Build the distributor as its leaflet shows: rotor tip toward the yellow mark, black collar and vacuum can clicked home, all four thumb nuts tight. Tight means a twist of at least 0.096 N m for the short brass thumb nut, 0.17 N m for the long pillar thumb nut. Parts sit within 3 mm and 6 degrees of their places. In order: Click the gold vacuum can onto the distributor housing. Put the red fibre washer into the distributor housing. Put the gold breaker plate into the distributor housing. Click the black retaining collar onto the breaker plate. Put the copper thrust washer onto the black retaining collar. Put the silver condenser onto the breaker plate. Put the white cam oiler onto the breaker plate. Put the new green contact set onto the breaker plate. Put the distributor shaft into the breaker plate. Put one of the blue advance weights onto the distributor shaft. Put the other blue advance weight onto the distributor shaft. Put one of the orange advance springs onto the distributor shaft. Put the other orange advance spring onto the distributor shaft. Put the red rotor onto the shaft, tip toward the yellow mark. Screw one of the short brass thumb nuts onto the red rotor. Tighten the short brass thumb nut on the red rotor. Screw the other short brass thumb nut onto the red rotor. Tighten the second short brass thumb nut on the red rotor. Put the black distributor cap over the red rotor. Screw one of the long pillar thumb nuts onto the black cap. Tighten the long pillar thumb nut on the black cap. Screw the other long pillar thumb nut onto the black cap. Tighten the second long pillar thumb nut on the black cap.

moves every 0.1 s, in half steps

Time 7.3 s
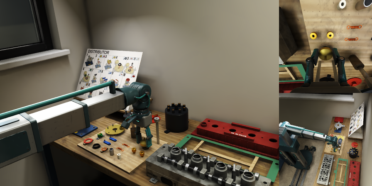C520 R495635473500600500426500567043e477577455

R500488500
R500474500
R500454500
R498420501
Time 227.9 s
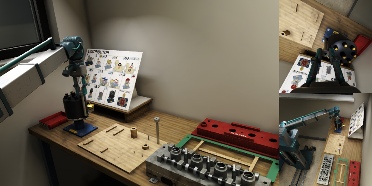C520 R424590522500600500407500537022e416538499

R500504500500664500500
R500504500500664500500
R500504500500664500500
R500504500500664500500
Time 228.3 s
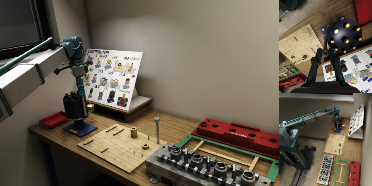C520 R424590522501600500468500595022e416538499

R500504500500666500500
R500504500500666500500
R500504500500666500500
R500504500500664500500
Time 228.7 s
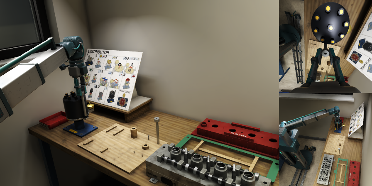C520 R424590522500600500553500585022e416538500

R500504500500664500500
R500504500500664500500
R500504500500656500500
R500504500500616500500
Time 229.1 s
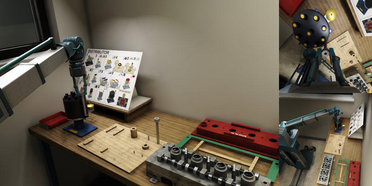C520 R424590522500600500599500515022e416538500

R500504500500568500500
R500502500500530500500
hold
hold
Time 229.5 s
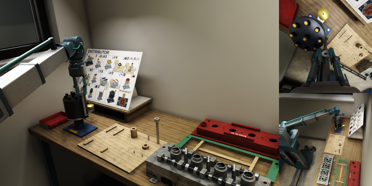C520 R424590522500600500600500495022e416538500

hold
R500498500500452500510
R500494500500402500508
R500494500502362499500
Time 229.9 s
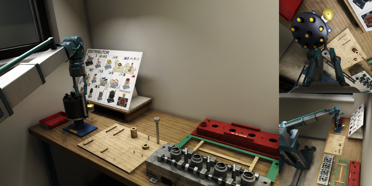C520 R424589522500600500598500522031e416538499

R500494500500346500500
R500498500500340500500
R500500500500338500500
R500500500500338500500
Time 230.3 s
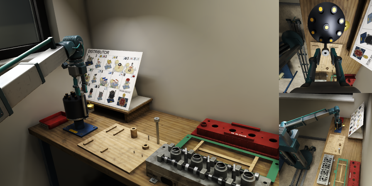C520 R424589522500600500548500588030e416537499

R500500500500338500500
R500500500500338500500
R500500500500336500500
R500500500500336500500
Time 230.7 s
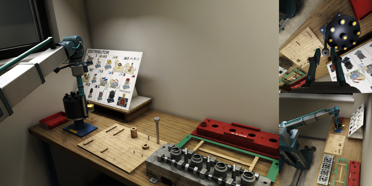C520 R424589522500600500464500593030e416537499

R500500500500336500500
R500500500500338500500
R500500500500338500500
R500500500500338500500
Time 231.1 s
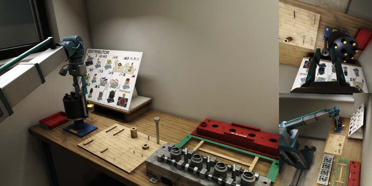C520 R424589522500600500405500532030e416537499

R500500500500338500500
R500500500500336500500
R500500500500336500500
R500500500499336498500
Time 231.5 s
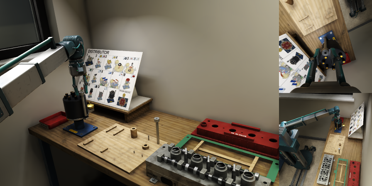C520 R424589522500600500414500448030e416537499

R500500500500338500500
R500500500500338500500
R500500500500338500500
R500500500500338500500
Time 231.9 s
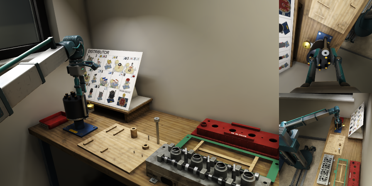C520 R424589522500600500484500401030e416537499

R500500500500336500500
R500500500500336500500
R500502500500344500485
R500502500500380500500
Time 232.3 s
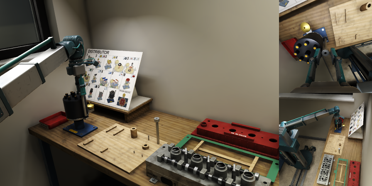C520 R424589522500600500564500423030e416537499

hold
R500500500500508500500
R500502500500578500500
R500502500500628500500
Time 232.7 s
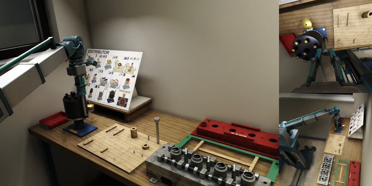C520 R424589522500600500562500421023e416537499

R500504500500652500500
R500504500500660500490
R500504500500664500500
R500504500500664500500
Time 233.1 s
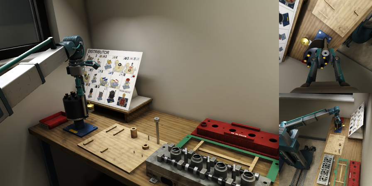C520 R424589522500600500482500402023e416538499

R500504500500664500500
R500504500500664500500
R500504500500664500500
R500504500500664500500
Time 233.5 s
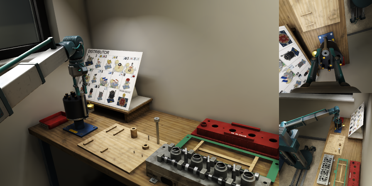C520 R424589522500600500413500451023e416538499

R500504500500666500500
R500504500500666500500
R500504500500666500500
R500504500500664500500
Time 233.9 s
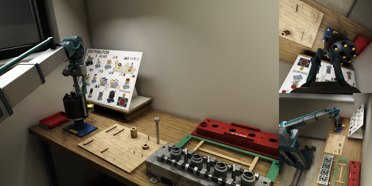C520 R424589522500600500407500537023e416538499

R500504500500664500500
R500504500500664500500
R500504500498664501500
R500504500498664501500
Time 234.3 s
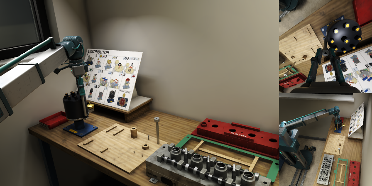C520 R424589522500600500468500595023e416538499

R500504500500664500500
R500504500500666500500
R500504500500666500500
R500504500500666500500
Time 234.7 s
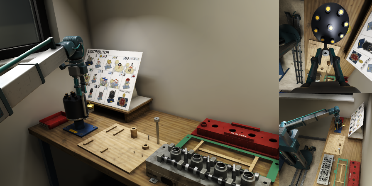C520 R424589522500600500553500585023e416538499

R500504500500664500500
R500504500500664500500
R500504500500656500500
R500504500500616500500
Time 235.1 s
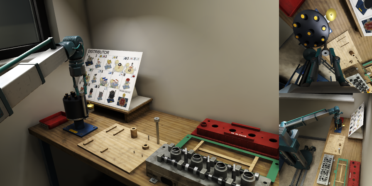C520 R424589522500600500599500515023e416538499

R500504500500568500500
R500504500500530500500
hold
hold
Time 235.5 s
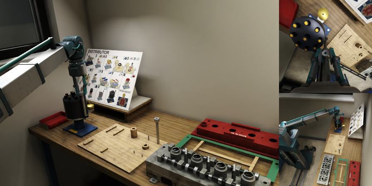C520 R424589522500600500600500495023e416538499

hold
R500502500500452500510
R500500500500402500507
R500498500500362500500
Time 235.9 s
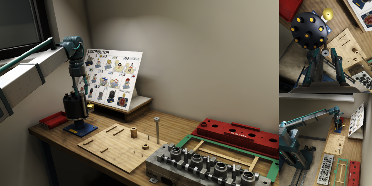C520 R424590522500600500598500522033e416538499

R500496500500346500500
R500498500500340500500
R500500500500338500500
R500500500500336500500
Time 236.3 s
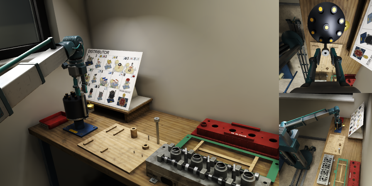C520 R424589522500600500548500588030e416538499

R500500500500336500500
R500500500500338500500
R500500500500338500500
R500500500500338500500
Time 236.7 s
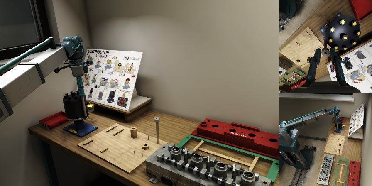C520 R424589522500600500464500593030e416538499

R500500500500338500500
R500500500500336500500
R500500500500336500500
R500500500500336500500
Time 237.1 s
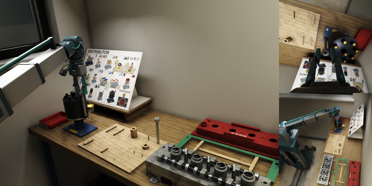C520 R424589522500600500405500532030e416538499

R500500500500338500500
R500500500500338500500
R500500500500338500500
R500500500500338500500
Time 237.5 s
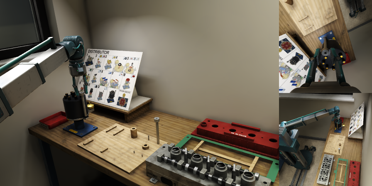C520 R424589522499600500414500448030e416537499

R500500500500338500500
R500500500502336499500
R500500500502336499500
R500500500502336499500
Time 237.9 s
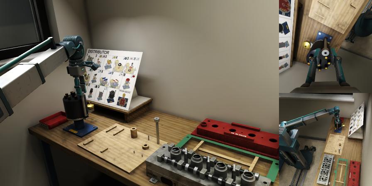C520 R424589522500600500484500401030e416537499

R500500500500338500500
R500500500500338500500
R500500500500344500485
R500500500500378500500
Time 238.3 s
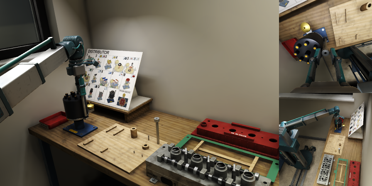C520 R424589522500600500564500423027e416537499

R500500500500428500500
R500502500500508500500
R500502500500578500500
R500504500500628500500
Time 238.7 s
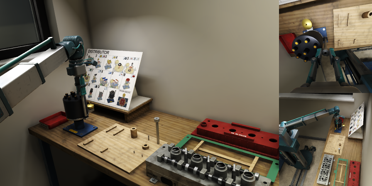C520 R424589522500600500562500421023e416537499

R500504500500652500490
R500506500500660500500
R500506500500664500500
R500506500500664500500
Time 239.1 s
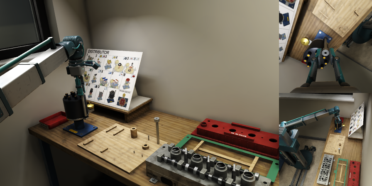C520 R424589522500600500482500402022e416538499

R500506500500666500500
R500506500500666500500
R500506500500666500500
R500506500500664500500
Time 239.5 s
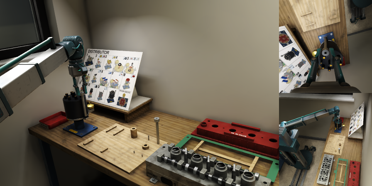C520 R424589522500600500413500451022e416538499

R500506500500664500500
R500506500500664500500
R500506500500666500500
R500506500500666500500
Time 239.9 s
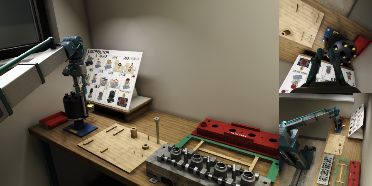C520 R424589522500600500407500536022e416538499

R500506500500666500500
R500506500500666500500
R500506500500664500500
R500506500500664500500
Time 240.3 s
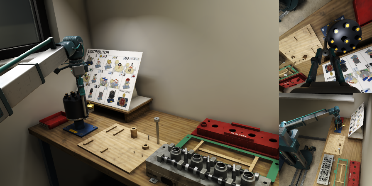C520 R424589522500600500468500595022e416538499

R500506500500664500500
R500506500500666500500
R500506500500666500500
R500506500500666500500
